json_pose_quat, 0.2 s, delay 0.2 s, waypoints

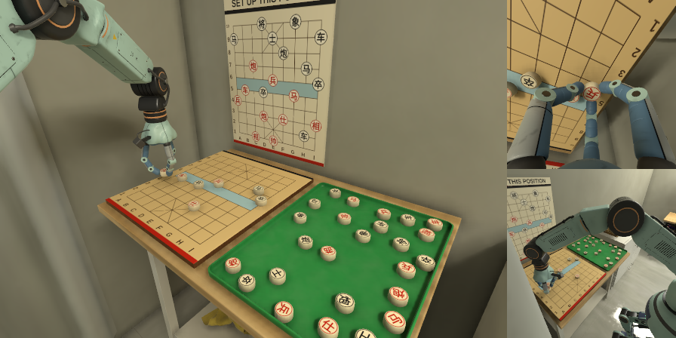R 549 233 57, 0 1 -100, 25 97 1, 26, tips 0 -21 147, 19 11 146, -17 10 146. Base. Camera 36 -404 413, 76 49 -43, 52 -85 -4
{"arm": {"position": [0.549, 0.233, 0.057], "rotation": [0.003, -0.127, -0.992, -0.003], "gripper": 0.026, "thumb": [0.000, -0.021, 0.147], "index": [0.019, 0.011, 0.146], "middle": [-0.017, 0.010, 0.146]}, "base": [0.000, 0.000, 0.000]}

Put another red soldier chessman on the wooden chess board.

{"arm": {"position": [0.551, 0.251, 0.041], "rotation": [0.003, -0.061, -0.998, -0.003], "gripper": 0.011, "thumb": [0.000, -0.018, 0.146], "index": [0.015, 0.008, 0.144], "middle": [-0.013, 0.008, 0.144]}}
